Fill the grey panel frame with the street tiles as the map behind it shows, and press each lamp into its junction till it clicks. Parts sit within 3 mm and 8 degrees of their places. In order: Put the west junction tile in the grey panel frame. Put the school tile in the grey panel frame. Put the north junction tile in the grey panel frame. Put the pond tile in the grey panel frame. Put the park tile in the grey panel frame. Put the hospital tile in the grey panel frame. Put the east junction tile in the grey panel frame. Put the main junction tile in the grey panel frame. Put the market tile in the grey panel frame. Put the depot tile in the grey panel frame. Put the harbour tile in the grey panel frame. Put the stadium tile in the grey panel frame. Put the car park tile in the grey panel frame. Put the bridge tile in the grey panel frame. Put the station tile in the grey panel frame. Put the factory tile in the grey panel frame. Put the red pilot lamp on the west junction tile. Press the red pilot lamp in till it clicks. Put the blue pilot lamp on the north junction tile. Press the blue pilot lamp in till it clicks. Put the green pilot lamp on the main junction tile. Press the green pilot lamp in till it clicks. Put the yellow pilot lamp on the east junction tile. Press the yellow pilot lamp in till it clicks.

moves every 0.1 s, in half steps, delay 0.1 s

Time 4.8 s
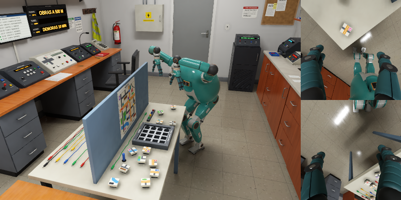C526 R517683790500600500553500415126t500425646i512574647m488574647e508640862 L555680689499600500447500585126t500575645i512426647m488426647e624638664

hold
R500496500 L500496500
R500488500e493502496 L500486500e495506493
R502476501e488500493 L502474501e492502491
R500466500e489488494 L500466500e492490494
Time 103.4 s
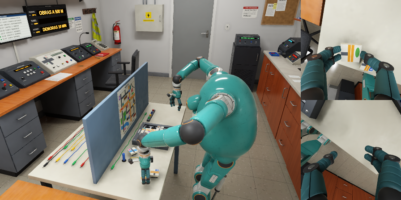C526 R549703631500600500453500589068t500457646i512542646m488542647e602626681 L489716462500600498492502600044t500530645i512470646m488470647e536621419

L510460599499470498500
L512486621499466498500
L513500632500466500500e427530558
L513500632500466500500e426528569
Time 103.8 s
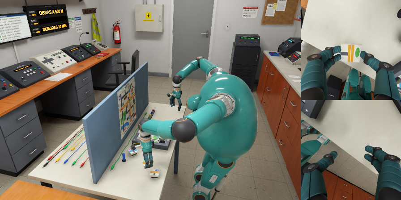C526 R549703631500600500453500589068t500457646i512542646m488542647e602626680 L491709484501600498471502596044t500530645i512470646m488470647e529622425

L515500631500466500500
L512498630501464502500
L512502630500464500500
L512502630500464500500
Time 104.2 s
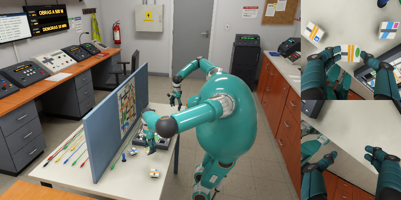C526 R549703631500600500453500589068t500457646i512542646m488542647e602626681 L494709512501600498447502585044t500530645i512470646m488470647e514629441

L513500632500464500500e451524612
L515500631502466499500e460518615
L515500631502466501500
L514500629501464502500
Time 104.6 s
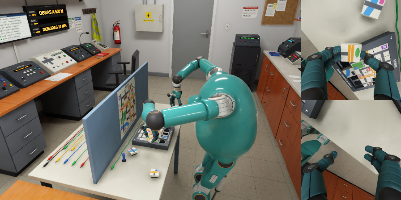C526 R549703631500600500453500589068t500457646i512542646m488542647e602626681 L497709541502600499427502569044t500530645i512470646m488470647e503634465

L512500630500464500500
L512500630500466500500
L514500629501466502500
L513500627501466502500
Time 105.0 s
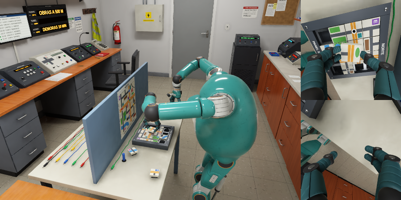C526 R549703631500600500453500589068t500457646i512542646m488542647e602626681 L500709569502600499412502548044t500530645i512470646m488470647e501639492

L512502609502472501500
L510504585502478501500
L504508551502486501500
L502512520500494500500
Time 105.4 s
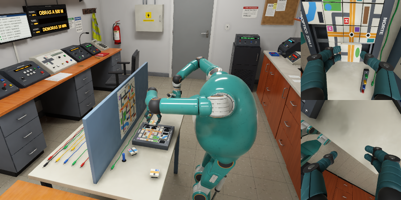C526 R549703631500600500453500588068t500457646i512542646m488542647e602626681 L503710590502600500404502529044t500530645i512470646m488470647e506641515

L499510504
L500504500
hold
hold
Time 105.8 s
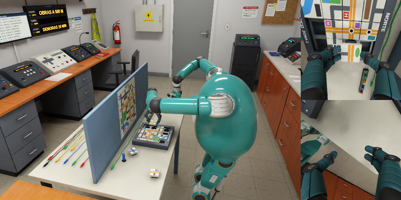C526 R549703631500600500453500588068t500457646i512542646m488542647e602626681 L503711592502600499404502528044t500530645i512470646m488470647e507642518

hold
L502516499
L502530499
L502534499
L502528499
